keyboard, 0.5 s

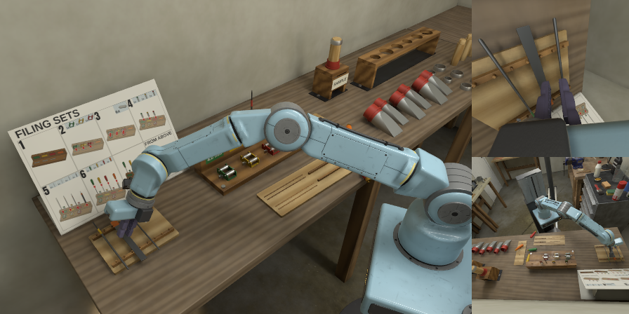R -282 761 635, -42 85 -31, -63 -52 -58, 13. Camera 819, -1 63 77, 100 1 0

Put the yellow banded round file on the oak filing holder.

> a14 f11 s15 k2 l1
